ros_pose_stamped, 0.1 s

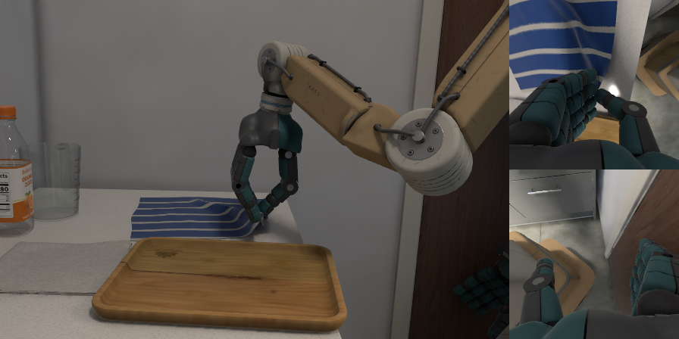R 230 -226 621, 51 41 -75, 61 -80 -3, 156, tips 0 -96 181, 43 93 184, 14 93 184, -14 93 184, -43 93 184. L 482 389 977, 13 7 -99, -68 -72 -14, 0, tips 0 14 181, 43 -6 184, 14 -6 184, -14 -6 184, -43 -6 184. Camera -154 1108 1245, 65 -73 -21, -74 -67 3
right_pose: {position: {x: 0.2299, y: -0.2263, z: 0.6213}, orientation: {x: -0.889, y: -0.295, z: -0.327, w: 0.125}}
right_gripper: {position: 0.1564}
right_thumb: {thumb_x: 0.0000, thumb_y: -0.0958, thumb_z: 0.1806}
right_index: {index_x: 0.0427, index_y: 0.0929, index_z: 0.1837}
right_middle: {middle_x: 0.0142, middle_y: 0.0929, middle_z: 0.1837}
right_ring: {ring_x: -0.0142, ring_y: 0.0929, ring_z: 0.1837}
right_little: {little_x: -0.0427, little_y: 0.0929, little_z: 0.1837}
left_pose: {position: {x: 0.4817, y: 0.3891, z: 0.9773}, orientation: {x: -0.926, y: 0.370, z: -0.048, w: 0.055}}
left_gripper: {position: 0.0000}
left_thumb: {thumb_x: 0.0000, thumb_y: 0.0142, thumb_z: 0.1805}
left_index: {index_x: 0.0427, index_y: -0.0056, index_z: 0.1842}
left_middle: {middle_x: 0.0142, middle_y: -0.0057, middle_z: 0.1843}
left_ring: {ring_x: -0.0142, ring_y: -0.0057, ring_z: 0.1843}
left_little: {little_x: -0.0427, little_y: -0.0056, little_z: 0.1842}

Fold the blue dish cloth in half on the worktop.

right_pose: {position: {x: 0.2302, y: -0.2263, z: 0.6212}, orientation: {x: -0.889, y: -0.295, z: -0.328, w: 0.125}}
left_pose: {position: {x: 0.4981, y: 0.4119, z: 1.0001}, orientation: {x: -0.925, y: 0.361, z: -0.068, w: 0.094}}
left_thumb: {thumb_x: 0.0000, thumb_y: 0.0021, thumb_z: 0.1755}
left_index: {index_x: 0.0427, index_y: 0.0013, index_z: 0.1812}
left_middle: {middle_x: 0.0142, middle_y: 0.0013, middle_z: 0.1812}
left_ring: {ring_x: -0.0142, ring_y: 0.0012, ring_z: 0.1812}
left_little: {little_x: -0.0427, little_y: 0.0004, little_z: 0.1812}
